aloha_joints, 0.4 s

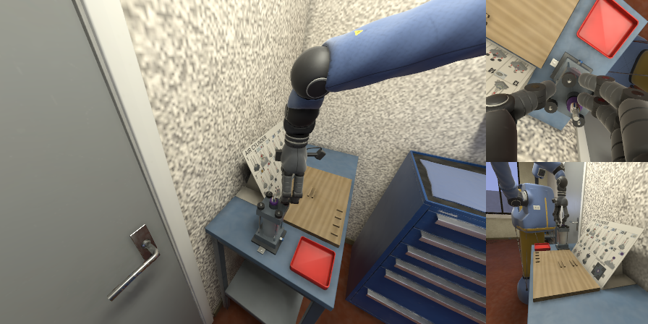R joints 132 25 -114 126 -64 27 1, 579 -41 225, 1 0 -100, -99 -13 -1, 30, tips 0 -27 176, 15 25 178, -15 26 178. Torso joints 633. Base. Camera 143 14 618, 81 17 -56, 20 -98 0
[2.295, 0.432, -1.990, 2.195, -1.120, 0.466, 0.026, 0.20, 0.000, -0.027, 0.176, 0.015, 0.025, 0.178, -0.015, 0.026, 0.178, 0.633, 0.000, 0.000, 0.000]

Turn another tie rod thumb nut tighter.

[2.364, 0.426, -1.998, 2.205, -1.092, 0.524, -0.475, 0.19, 0.000, -0.027, 0.177, 0.015, 0.025, 0.178, -0.015, 0.024, 0.178, 0.634, 0.000, 0.000, 0.000]
